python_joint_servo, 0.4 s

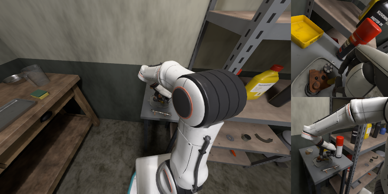R joints -9 7 112 -63 90 95, 526 -57 55, 2 1 -100, -14 -99 -1, 3, tips 24 49 155, 26 85 157, 9 62 103, -14 57 89, -31 56 80. Torso joints 477. Base. Camera 22 146 616, 71 -9 -70, -13 -99 0
arm.servo_j([-0.163, 0.130, 1.947, -1.096, 1.569, 1.659])
arm.gripper.move(0.003)
arm.move_thumb(0.024, 0.049, 0.155)
arm.move_index(0.026, 0.085, 0.157)
arm.move_middle(0.009, 0.062, 0.103)
arm.move_ring(-0.014, 0.057, 0.089)
arm.move_little(-0.031, 0.056, 0.080)
torso.move(0.477)
base.move(0.000, 0.000, 0.000)

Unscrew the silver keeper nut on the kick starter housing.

arm.servo_j([-0.056, 0.398, 1.595, -1.032, 2.126, 1.941])
arm.move_index(0.026, 0.084, 0.157)
arm.move_middle(0.009, 0.061, 0.106)
arm.move_ring(-0.014, 0.057, 0.093)
arm.move_little(-0.030, 0.056, 0.083)
